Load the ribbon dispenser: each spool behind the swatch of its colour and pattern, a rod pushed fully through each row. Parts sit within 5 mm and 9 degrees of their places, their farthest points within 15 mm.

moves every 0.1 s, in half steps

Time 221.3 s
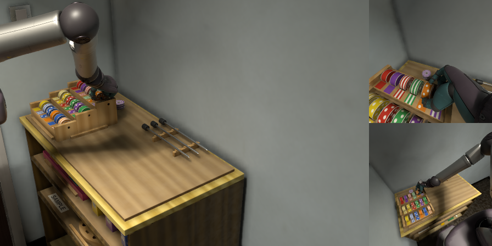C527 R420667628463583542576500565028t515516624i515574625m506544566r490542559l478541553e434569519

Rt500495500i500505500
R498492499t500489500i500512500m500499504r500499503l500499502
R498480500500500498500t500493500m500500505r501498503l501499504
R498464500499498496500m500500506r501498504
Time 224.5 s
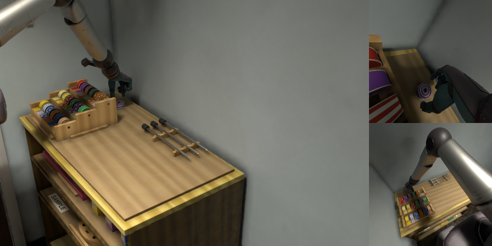C527 R433682655500600500538500592043t515507624i515587625m506543574r490540566l479539560e406560578

R500534498
R500540498t500505500i500495500
R501532498t500504500i500495500
R501518498i500495500
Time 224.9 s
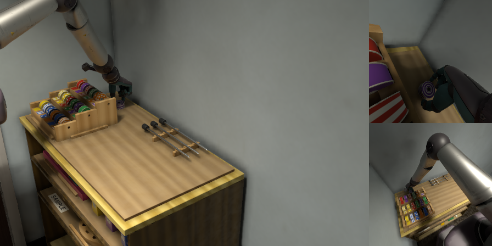C527 R433687655500600500538500592034t515513624i515580625m506543574r490540566l479539560e407565579

Rt500503500i500495500
Rt500504500i500495500
Rt500504500i500495500
Rt500504500i500495500
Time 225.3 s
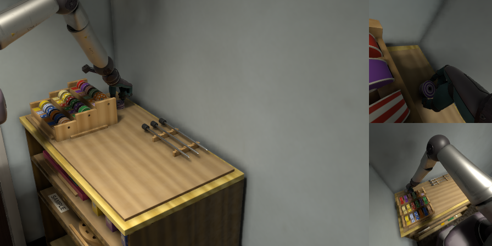C527 R433689655500600500538500592028t515516624i515575626m506543574r490540566l479539560e408566579

Rt500503500i500497500
Rt501506500i501494499m500500497r500500497l500500498
R500496498t501506499
R500484498t501508499i501492499m500500497r500500497l501500497
R499470496i500493499m500500497r500500497
R504460493500502500500t500507499m500500497l501500498
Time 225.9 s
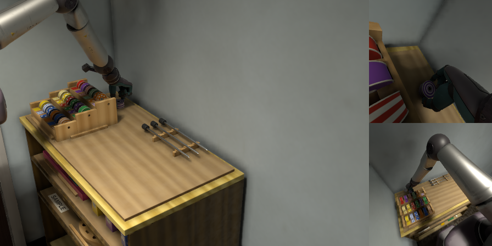C527 R433687655500600500538500592027t515517624i515574626m507544570r490540562l479540557e407564579

R512460483500504500500m500500497r500500497l500500498
R529468468500508500500
R545480450500512500500m500501498r499501498l500501498
R564490433500518500500
